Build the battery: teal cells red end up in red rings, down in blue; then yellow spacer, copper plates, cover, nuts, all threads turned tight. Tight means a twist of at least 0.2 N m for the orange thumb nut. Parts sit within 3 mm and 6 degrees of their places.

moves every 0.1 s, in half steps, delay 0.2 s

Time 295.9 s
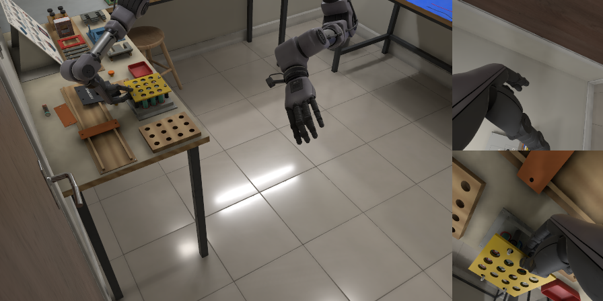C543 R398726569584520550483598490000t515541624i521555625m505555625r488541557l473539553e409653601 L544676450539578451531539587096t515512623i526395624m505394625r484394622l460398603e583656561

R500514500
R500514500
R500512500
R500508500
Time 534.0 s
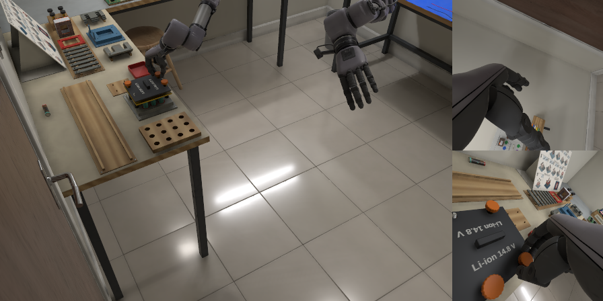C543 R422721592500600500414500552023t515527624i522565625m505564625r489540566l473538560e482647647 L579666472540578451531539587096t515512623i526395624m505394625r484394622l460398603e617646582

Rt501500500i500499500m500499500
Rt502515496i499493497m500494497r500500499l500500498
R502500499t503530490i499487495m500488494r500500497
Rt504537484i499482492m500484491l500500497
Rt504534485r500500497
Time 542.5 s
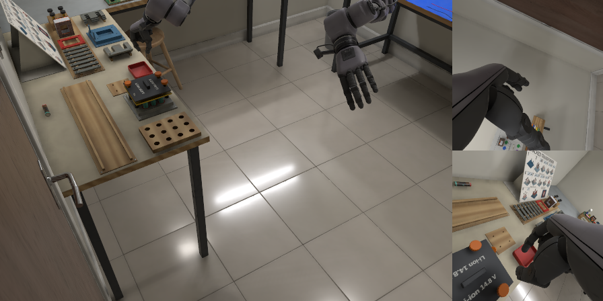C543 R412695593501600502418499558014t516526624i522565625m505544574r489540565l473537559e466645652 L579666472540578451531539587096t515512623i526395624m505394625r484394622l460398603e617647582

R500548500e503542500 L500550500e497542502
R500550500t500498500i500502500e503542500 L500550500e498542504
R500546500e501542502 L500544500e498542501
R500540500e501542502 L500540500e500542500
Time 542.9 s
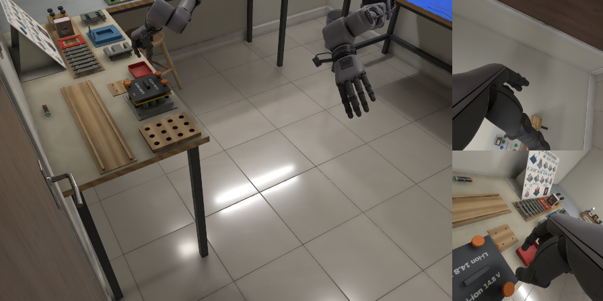C543 R412702593501600502418499558019t515523624i523570626m505543574r489540566l473537560e467651652 L579674471540578451531539587096t515512623i526395624m505394625r484394622l460398603e617653582

R500538500e500540503 L500538500e502540499
R500532500e497538502 L500530500e503538498
R500518500e495528504 L500518500e504530495
hold
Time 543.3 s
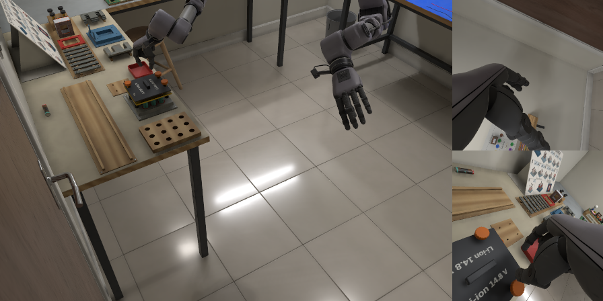C543 R412713593501600502418499558020t515522624i523570626m505543574r489540566l473537560e467662652 L579684472540578451531539587096t515512623i526395624m505394625r484394622l460398603e617665582

hold
hold
hold
R494500499500492500500
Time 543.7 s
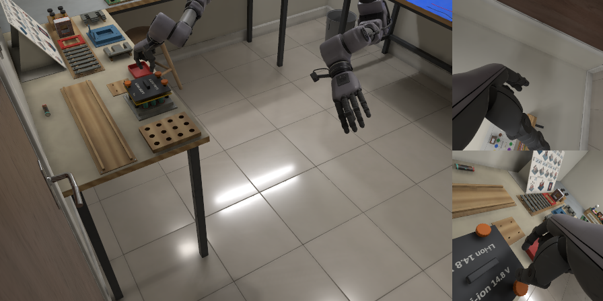C543 R412714593501600502418499558020t515522624i523570626m505543574r489540566l473537560e466664652 L579685472540578451531539587096t515512623i526395624m505394625r484394622l460398603e617666582

R484500499500480500500
R468500501500464500500
R455500503498450501500
R446500505498440501500
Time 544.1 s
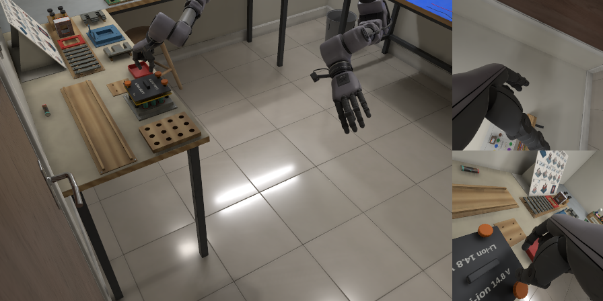C543 R411714592501600503415499552020t515522624i523570626m505543574r489540566l473537560e465663654 L579685471540578451531539587096t515512623i526395624m505394625r484394622l460398603e617666582

R442500503500434500500
R443502500500430500500 L500500500
R448508501499432498500
R467524502499430498500
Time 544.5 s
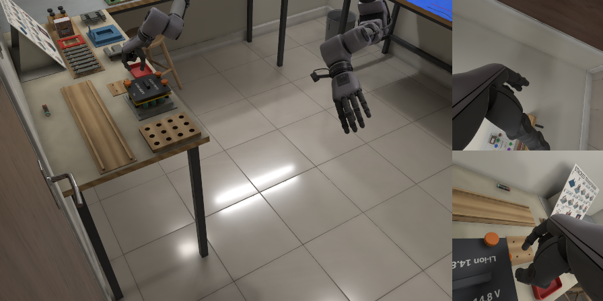C543 R398714593499600503400499505020t515522624i523570626m505543574r489540566l473537560e445646669 L579686472540578451531539587096t515512623i526395624m505394625r484394622l460398603e617666582

R483540500497432500500
R496548501497438500500
R498548501500444500500
R498534501498460501500
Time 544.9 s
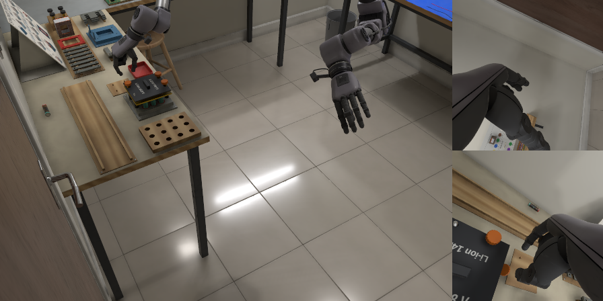C543 R392719593499600502408500460020t515522624i523571626m505543574r489540566l473537560e436635673 L579686472540578451531539587096t515512623i526395624m505394625r484394622l460398603e617666582

R500520500497476500500
R501510502500488500500
R500504500500496500500
hold
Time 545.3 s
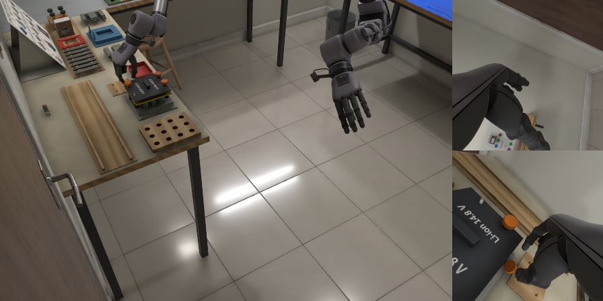C543 R392727593498600501426499433020t515522624i523570626m505543574r489540566l473537560e437636673 L579685472540578451531539587096t515512623i526395624m505394625r484394622l460398603e617666582

hold
hold
Rt500496501i500505501m500500504
Rt500486502i501516502m500505522
Rt500475501i503528500m500527543
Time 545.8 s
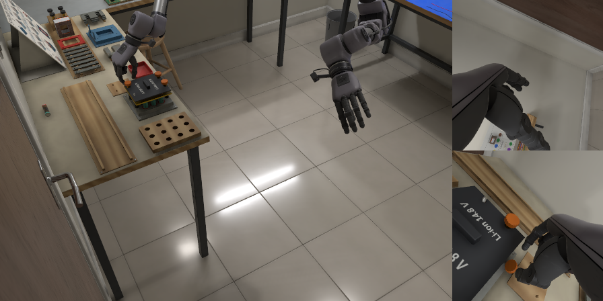C543 R392727593498600501427499432021t515522624i523572626m505543575r489540566l473537560e437636673 L579685472540578451531539587096t515512623i526395624m505394625r484394622l460398603e617666582

Rt500472498i503527497m500552544
Rt500479497i502517497m500555527
Ri501509498m500534507
Rm500517500
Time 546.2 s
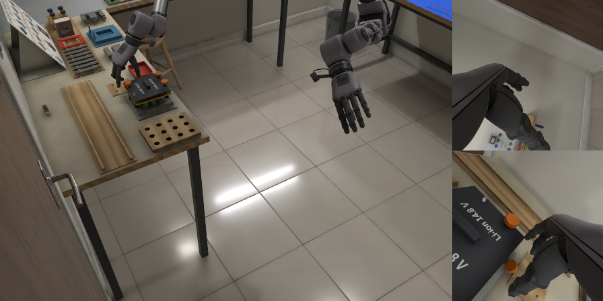C543 R392727593498600501427499432080t515495625i525600626m505579623r489540566l473537560e437636673 L579685472540578451531539587096t515512623i526395624m505394625r484394622l460398603e617666582

hold
hold
hold
R503500500500508500500t500507501i500497501m500496500
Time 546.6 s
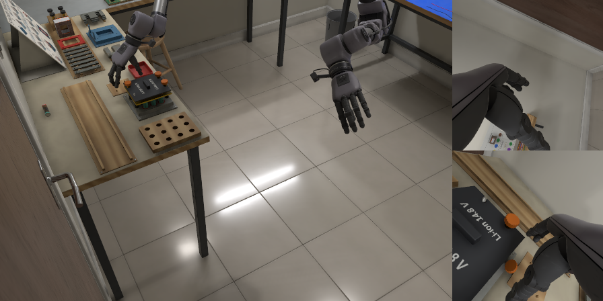C543 R392727593498600501427499432096t515488623i526606624m505605625r489540566l473537560e437636673 L579685472540578451531539587096t515512623i526395624m505394625r484394622l460398603e617666582

R506502498499518498500t500510501i499494501m500493500
R508506497499534498500t500512501i499491501m500490500
R506508498499544498500t500511500i499490500m500490500
R506506498499536498500t500511500i499490500m500489500
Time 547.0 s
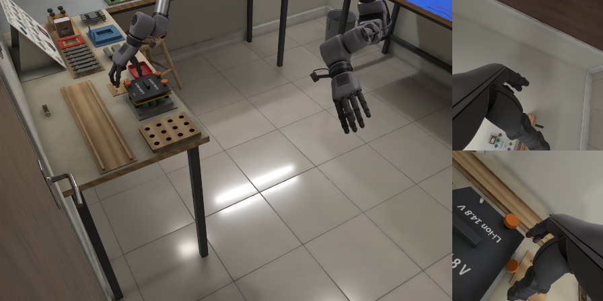C543 R392728593499600501420500440090t515496624i525601626m505601625r489540566l473537560e439637673 L579686472540578451531539587096t515512623i526395624m505394625r484394622l460398603e617666582

R502506499499524498500t500511500i499490500m500489500
R500504500500512500500t500511500i499490500m500489500
Rt500512500i499490500m500489500
R500500500t500511500i499489500m500489500
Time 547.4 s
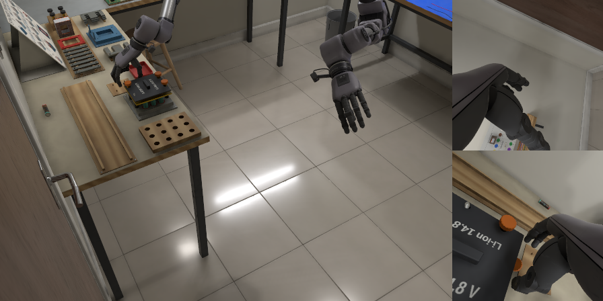C543 R393729593500600500408500461060t515511624i524586626m505585625r489540566l473537560e445645670 L579685472540578451531539587096t515512623i526395624m505394625r484394622l460398603e617666582

Ri499489500m500489500
Rt500502500i500495500m500495500
Rt500502500i500495500m500496500
Rt500503499i500497499
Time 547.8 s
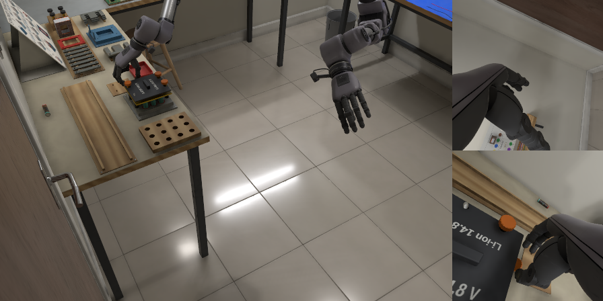C543 R393729593500600500408500461038t515521624i523574626m505573625r489540566l473537560e445645670 L579685472540578451531539587096t515512623i526395624m505394625r484394622l460398603e617666582

Rt500499500i500498500m500499500
Rt500501500i500499500m500499500
Rt501510498i500495499m500495498r500500499l500500498
Rt500501500i500499500m500499500r500500501l500501500
R498502501500498503500t500503500i500498500m500498500r500499500
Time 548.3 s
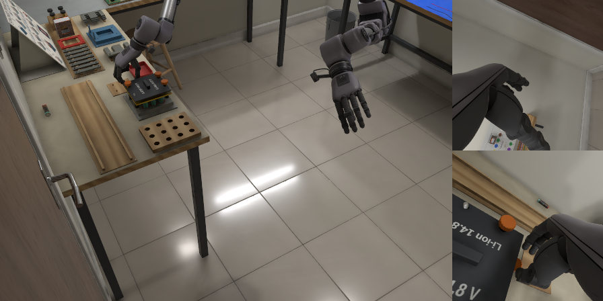C543 R393729593500600500408500461034t515523624i523571625m505571625r489540566l473537560e445645670 L579685472540578451531539587096t515512623i526395624m505394625r484394622l460398603e617666582

R500506503499494508500t500496501i500502501m500502501r500500501l500500501
R498512507497486520500
R497518510495478531500i500501500
R497524510495478531500
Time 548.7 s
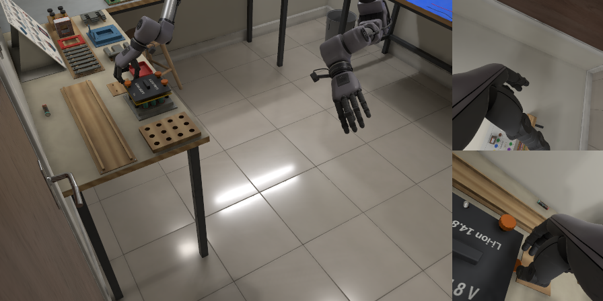C543 R393730593495600499409495458029t515526624i522569625m505569625r489540566l473538560e448646671 L579685472540578451531539587096t515512623i526395624m505394625r484394622l460398603e617666582

R501528504495484521500
R503528498497490510500
R504524495
R502522496
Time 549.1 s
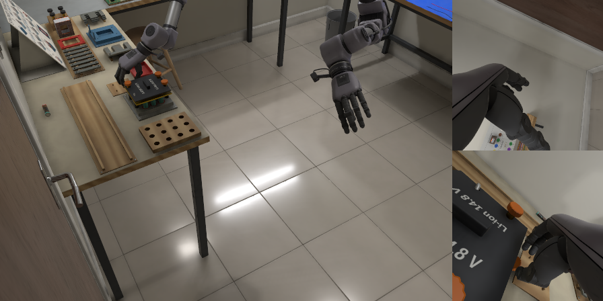C543 R392734594478597495418479447031t515524624i523570625m505570625r489540567l473538560e452648671 L579686472540578451531539587096t515512623i526395624m505394625r484394622l460398603e617666582

R502516496
R502510499
R500504500
R500502500
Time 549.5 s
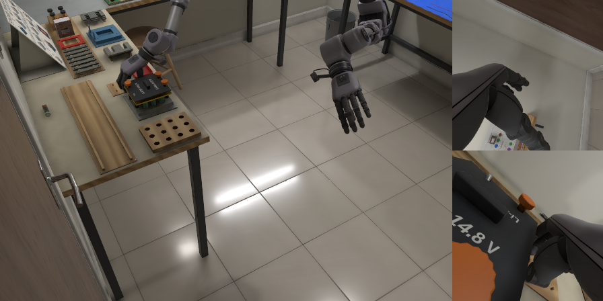C543 R392739593477597494419477446031t515524624i523570625m505570625r489540567l473538560e453651668 L579685472540578451531539587096t515512623i526395624m505394625r484394622l460398603e617666582

hold
hold
R500498500t500503500i500497500m500497500
R500496500t500505500i500495500m500495500
hold
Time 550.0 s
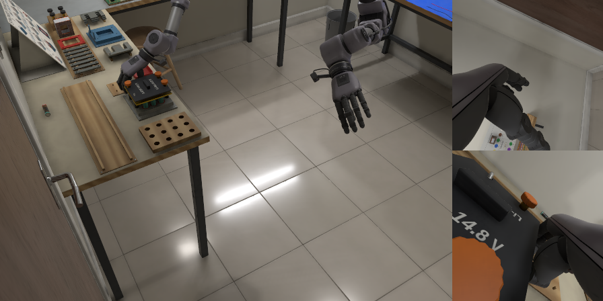C543 R393740593477597494419478446031t515524624i523570625m505570625r489540567l473538560e454651668 L579685472540578451531539587096t515512623i526395624m505394625r484394622l460398603e617666582

Rt500504500i500495500m500495500
Rt500502500i500498500m500499500r500500499
R498498501t500507498i500496499m500498499r500500497l500500498
R498494501t501512496i500494498m500496498
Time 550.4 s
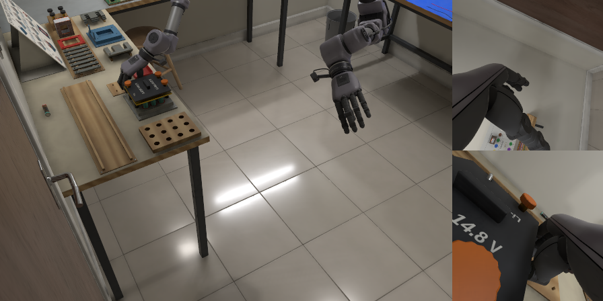C543 R393739593477597494419477446022t515528624i522565626m505564625r489540567l473538560e454651668 L579685472540578451531539587096t515512623i526395624m505394625r484394622l460398603e617666582

R498486504t501512496r500500497l500500497
R495474506499500496500t501513497i499492498m500494498r500500497
R493466508498500494500r500500497l500500498
R493466508498500494500i499491498m500493498r500500497l500500498
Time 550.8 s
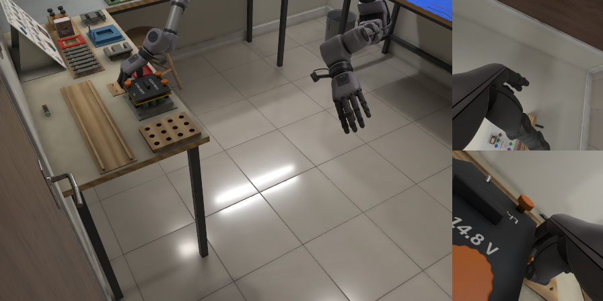C543 R392737594477597494419478446019t515531623i522565625m505564625r489540563l473538557e452648670 L579685472540578451531539587096t515512623i526395624m505394625r484394622l460398603e617666582

R496474505499500496500t502513496m500494498r500500497l500500498
Rt502514496l500500498
R500496500r500501497l500501498
hold
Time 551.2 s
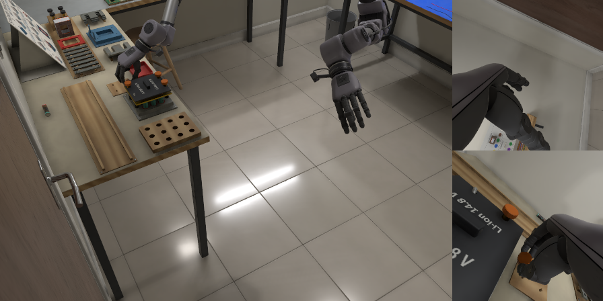C543 R391731595481598493418481446019t515530624i522564626m505563625r489540560l473538555e448644673 L579686472540578451531539587096t515512623i526395624m505394625r484394622l460398603e617666582

hold
Rt502513496r500501499l500501498
R500492500e500490500 L500490500e500490500
R500476500e500474500 L500474500e500474500
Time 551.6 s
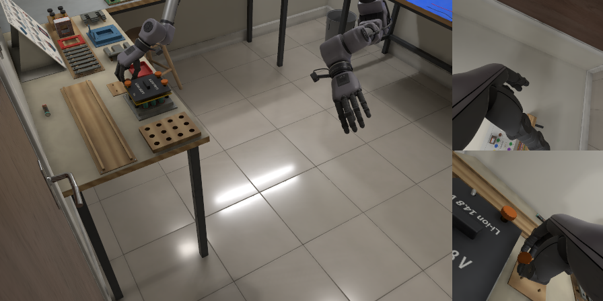C543 R391731595481598493418481446019t515530624i522565626m505563625r488541557l473538553e447643674 L579685472540578451531539587096t515512623i526395624m505394625r484394622l460398603e617666582

R500460500e498460501 L500460500e502460499
R500450500t502514496i499491497r500501499l500501500e495452504 L500452500e502458496
R500450500e494450505 L500450500e502458496
R500456500e497456502 L500456500e500460497
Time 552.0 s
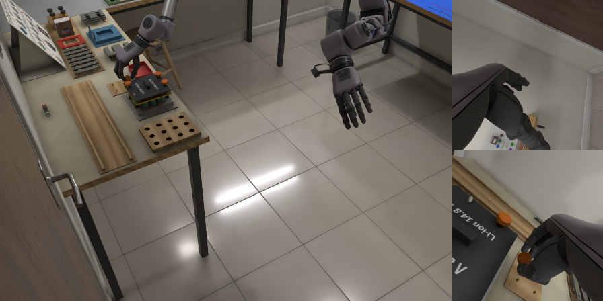C543 R391724595481598493418481446019t515530624i522565626m505563625r488542556l472539551e447635674 L579679472540578451531539587096t515512623i526395624m505394625r484394622l460398603e618659581

R500462500t502515495e500462500 L500462500e500460500
R500462500t502516495m500493497e502462499 L500462500e500460500
R502468499e505466496 L500468500e497460502
R502480499t502517495i499490497e508476494 L500480500e496468505
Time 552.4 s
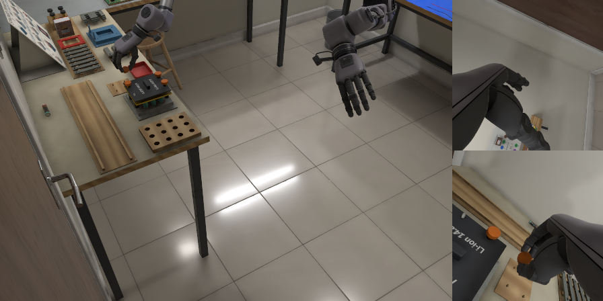C543 R391715595481598493418481446019t515530624i522564625m505563625r488543555l472540551e446628674 L579670472540578451531539587096t515512623i526395624m505394625r484394622l460398603e618652581

hold
L500500500
R498500501
hold
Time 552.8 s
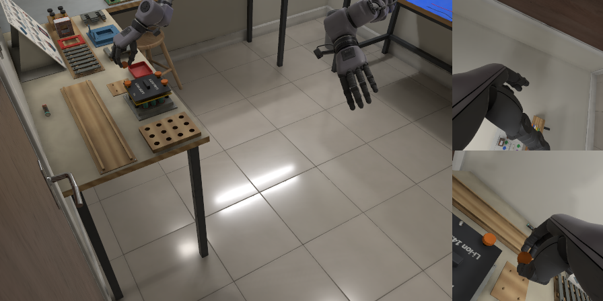C543 R391711595481598493418481446019t515531624i522565625m505563625r488543555l472540551e448623673 L579666472540578451531539587096t515512623i526395624m505394625r484394622l460398603e617646582

hold
R502500493498500497500
R504500482494504492500
R508498464489508486500
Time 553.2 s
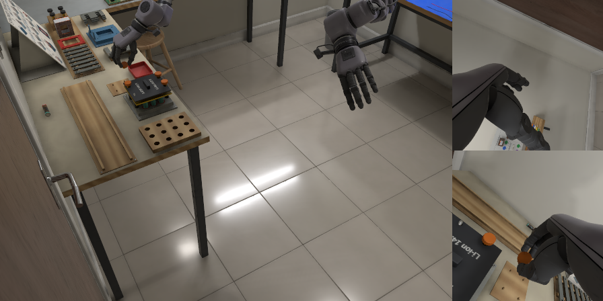C543 R391711595482598493418481446019t515531624i522565625m505563625r488543555l472540551e448624673 L579666472540578451531539587096t515512623i526395624m505394625r484394622l460398603e617646582

R512500446482512479500
R518502437478516477500
R520504436477516475500
R524506438477514475500
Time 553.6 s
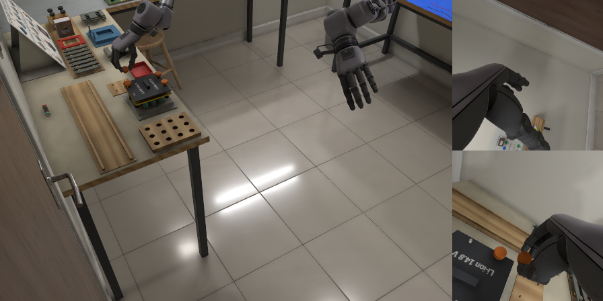C543 R394711584495598481411487456019t515531624i522565625m505563625r488543555l472540551e450629669 L579666472540578451531539587096t515512623i526395624m505394625r484394622l460398603e617646582

R524508442476514478500
R525512447476514481500
R527516450476514481500
R521514462482512486500
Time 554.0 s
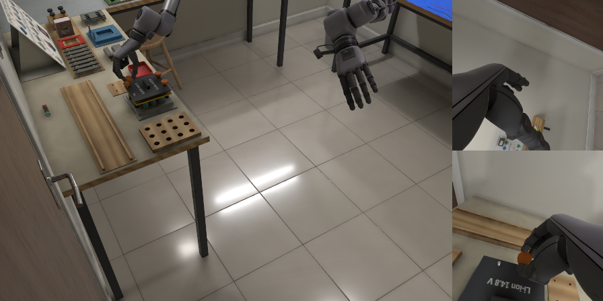C543 R400713570509593463406496467019t515531624i522565625m505563625r488543555l472540551e455636661 L579666472540578451531539587096t515512623i526395624m505394625r484394622l460398603e617646582

R515514474488508491500
R508512487494504495500
hold
hold
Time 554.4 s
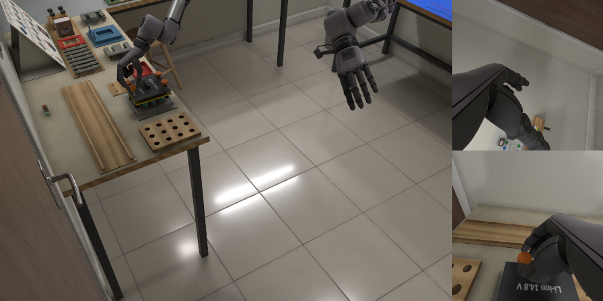C543 R404716564513588454404500473019t515531624i522565625m505563625r488543555l472540551e458640657 L579666472540578451531539587096t515512623i526395624m505394625r484394622l460398603e617646582

hold
hold
R500504503502500503500
R500508503505500506500
R500510500505500506500
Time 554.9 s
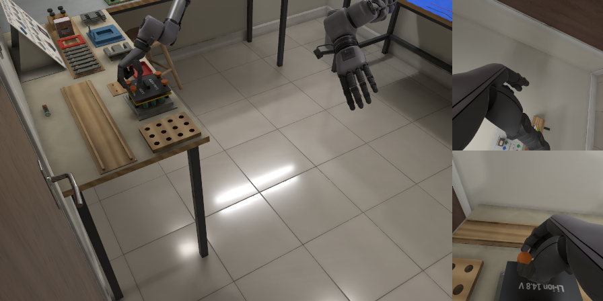C543 R404716564513588453404500473019t515531624i522565625m505563625r488543555l472540551e459640656 L579666472540578451531539587096t515512623i526395624m505394625r484394622l460398603e617646582

R500510500
R500512503t502516495m500494498
R500510503
R500504500
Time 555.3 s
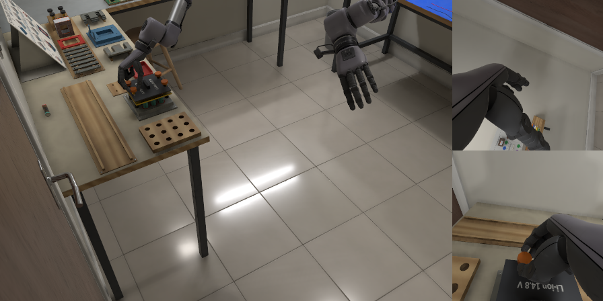C543 R404719564510589456404498473019t515531624i522565625m505563625r488543555l472540551e460641654 L579666471540578451531539587096t515512623i526395624m505394625r484394622l460398603e617646582

hold
hold
R501502502500522500500
R504502502500546500500
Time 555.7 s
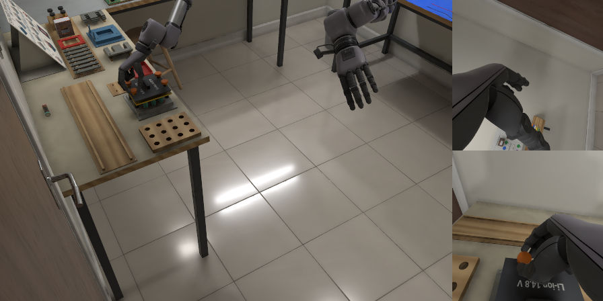C543 R404719564510589456404498473019t516531624i522565625m505563625r488543555l472540551e460641654 L579666471540578451531539587096t515512623i526395624m505394625r484394622l460398603e617646582

R507502500500562500500
R506502498501566502500
R506502498501568502500
R506502498500560500500
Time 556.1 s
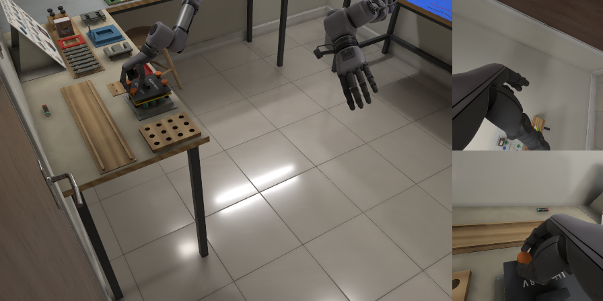C543 R404720564495589455400498507019t516531624i522565625m505563625r488543555l472540551e467645650 L579666472540578451531539587096t515512623i526395624m505394625r484394622l460398603e617646582

R503502500500536500500
hold
hold
R500502500502498499500t501513497i499492498m500496499
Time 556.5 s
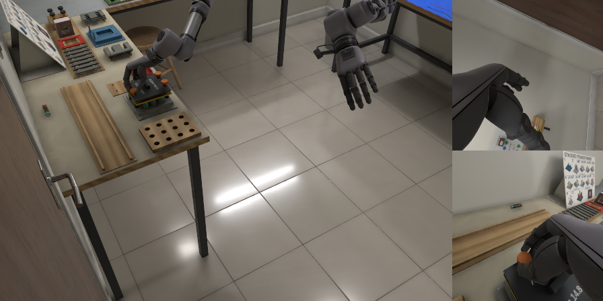C543 R404720564479589460409497541019t516531624i522565625m505563625r488543555l472540551e474649640 L579666471540578451531539587096t515512623i526395624m505394625r484394622l460398603e617646582

R500502500502492499500t500504499i500497499m500499499
R498502501506472498500t500499500i500501500m500501500
R497502500510450497500
R494500499518424497500t500499500i500501500m500501500
